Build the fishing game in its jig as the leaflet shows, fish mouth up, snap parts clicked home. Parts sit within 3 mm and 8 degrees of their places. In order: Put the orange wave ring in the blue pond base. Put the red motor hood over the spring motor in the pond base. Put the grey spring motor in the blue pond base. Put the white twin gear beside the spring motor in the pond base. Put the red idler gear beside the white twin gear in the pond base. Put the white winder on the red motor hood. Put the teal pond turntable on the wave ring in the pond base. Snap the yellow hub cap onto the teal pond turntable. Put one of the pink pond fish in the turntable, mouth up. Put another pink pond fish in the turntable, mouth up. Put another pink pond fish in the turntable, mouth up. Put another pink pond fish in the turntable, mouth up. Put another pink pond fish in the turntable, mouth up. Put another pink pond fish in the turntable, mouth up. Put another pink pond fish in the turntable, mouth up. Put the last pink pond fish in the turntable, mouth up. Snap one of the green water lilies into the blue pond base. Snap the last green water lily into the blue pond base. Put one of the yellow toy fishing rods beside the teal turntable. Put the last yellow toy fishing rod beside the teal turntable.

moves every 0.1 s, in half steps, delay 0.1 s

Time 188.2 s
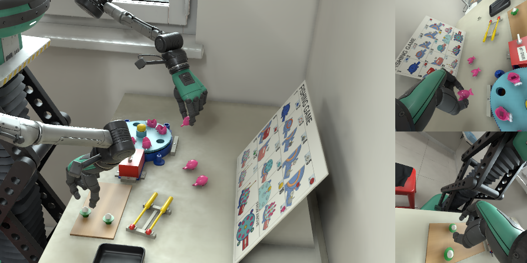C530 R445678469501600501419500559019t515523624i516571625m506543574r490540566l479539560e413590410 L499667550514599506449502586011t515472624i515437625m506455563r490459557l478459552e427606625

L386500553515500473500
L389504553515500473500e400452553
L397512547514500474500e397464533
L407526543513500476500
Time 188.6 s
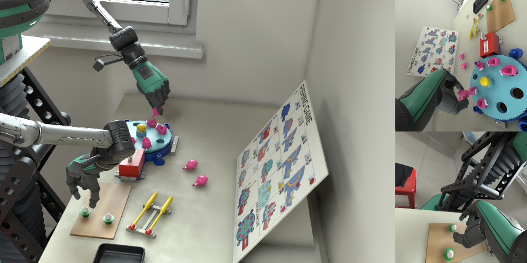C530 R445678469501600501419500559019t515523624i516571625m506543574r490540566l479539560e413590410 L477666561533593516449503586011t515472624i515437625m506455563r490458556l478459551e407596639

L439532530510500482500
L470532516508500489500
L493524504506500494500
L499514501503500497500
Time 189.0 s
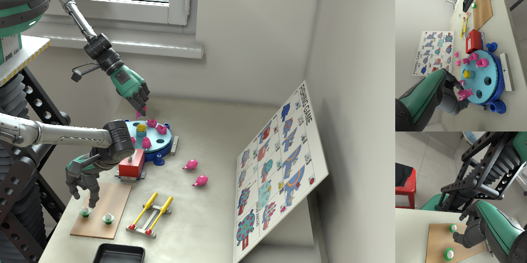C530 R445678469501600500419501559019t515523624i516571625m506543574r490540566l479539560e412590410 L466672567544587522450504586011t515472624i515437625m506455563r490458556l478459551e390594640

hold
hold
hold
L500508497504512501500
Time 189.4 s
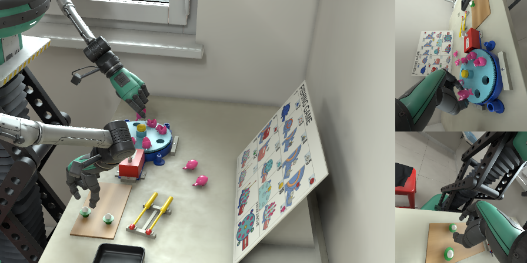C530 R445678469501600500419501559019t515523624i516571625m506543574r490540566l479539560e413590410 L467673567544587523450503586011t515472624i515437625m506455563r490458556l478459551e388596639

L501518496508520500500
L501520499507516499500
L499518501504506496500
L493514501507502484500
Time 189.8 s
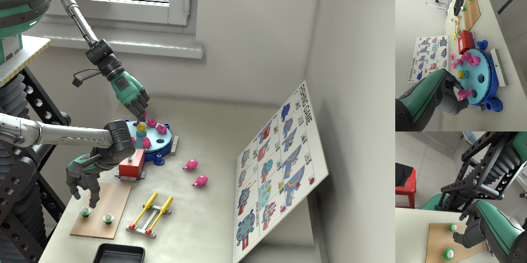C530 R445678469501600500419501559019t515523624i516571625m506543574r490540566l479539560e413590410 L467676566547585522459500591011t515472624i515437625m506455563r490458556l478459551e392595640

L490510501511500472500
L487506499515500465500
L487508499517498463500t500489497r499499500
L489508497517500466500
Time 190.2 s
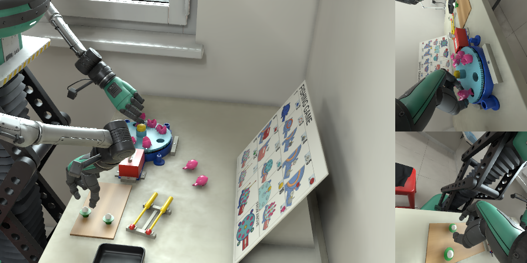C530 R445678469501600500419501559019t515523624i516571625m506543574r490540566l479539560e413590410 L466678567563572529459500591011t515472624i515437625m506455563r490458556l478459551e379601632

L491508497514500469500e396526389
L490508499514500474500e411518385
L489512497513500482500e461508442
L493506496508500486500e509502508
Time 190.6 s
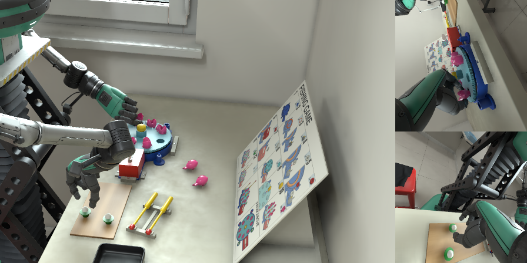C530 R445678469501600501419501559019t515523624i516571625m506543574r490540566l479539560e413590410 L464679567575555536458499591011t514472624i515437625m506455563r489457556l478459551e358607610

L500500497506500486500e526502531
L500500500504500490500
hold
hold
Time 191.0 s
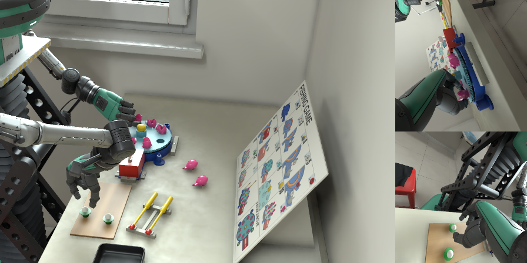C530 R445678470501600500419501559019t515523624i516571625m506543574r490540566l479539560e413590410 L463680566580548538458499591011t514472624i515437625m506455563r489457556l478459551e360607612

hold
L500500500
Lt501493498i501506498
L501502501t500498500i500502500
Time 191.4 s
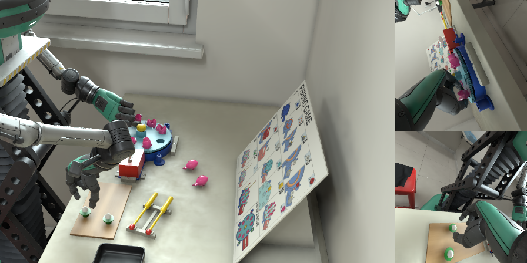C530 R445678469501600501419501559019t515523624i516571625m506543574r490540566l479539560e413590410 L463679566580547538458499591011t514472624i515437625m506455563r489457556l478459551e360607613

L500502500t500501500i500499500
Lt500501500i500499500
Lt500502500i500498500
Lt500502500i500498500
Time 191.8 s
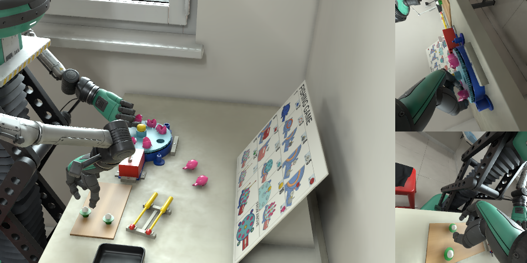C530 R445678469501600500419501559019t515523624i516571625m506543574r490540566l479539560e413590410 L463680566580547538458499591014t514474624i515436625m506455563r489457556l478459551e361607613

L497496500t500506500i500492500m500500502r500501502l500500501
L490486496t501509500i500489500m500503504r500501504l501503503
L487472490m500502507l501502505
L491456483497500506500i500495500m500501507r500501506l501501503
